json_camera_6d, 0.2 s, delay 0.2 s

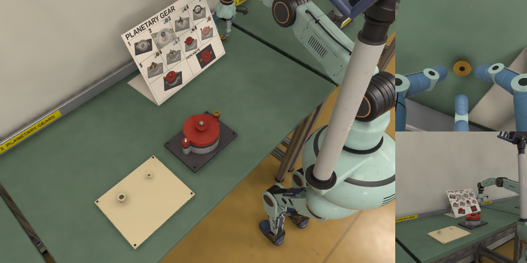R 119 -468 1461, -2 54 84, -70 59 -40, 40, tips 0 -28 147, 25 13 146, -24 14 146. Base. Camera 969, -1 -58 -81
{"arm": {"position": [0.119, -0.468, 1.461], "rotation": [0.711, 0.598, -0.369, -0.703, 0.588, -0.400], "gripper": 0.040, "thumb": [0.000, -0.028, 0.147], "index": [0.025, 0.013, 0.146], "middle": [-0.024, 0.014, 0.146]}, "base": [0.000, 0.000, 0.000]}

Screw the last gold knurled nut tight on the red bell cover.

{"arm": {"position": [0.119, -0.465, 1.465], "rotation": [0.740, 0.572, -0.354, -0.672, 0.611, -0.419], "gripper": 0.039, "thumb": [0.000, -0.027, 0.147], "index": [0.025, 0.014, 0.146], "middle": [-0.024, 0.015, 0.146]}, "base": [0.000, 0.000, 0.000]}
